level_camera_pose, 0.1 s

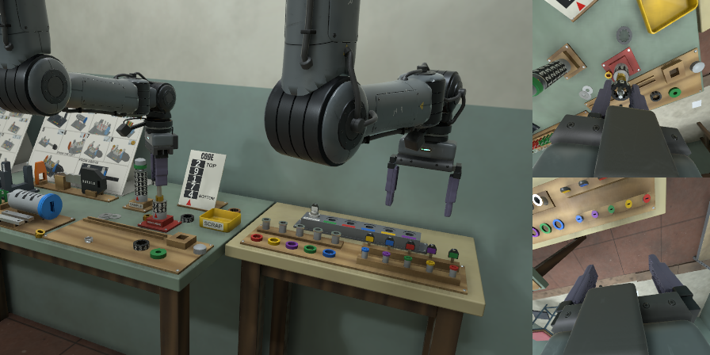R 300 251 754, 0 100 0, 90 0 -43, 94. L -259 316 1048, 0 100 0, 46 0 -89, 35. Base. Camera 1244, 1 27 96, 100 -5 0
R575563439500600500590500457094 L435579512500600500546500411035 B500500500

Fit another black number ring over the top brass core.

L435581512500600500546500411025
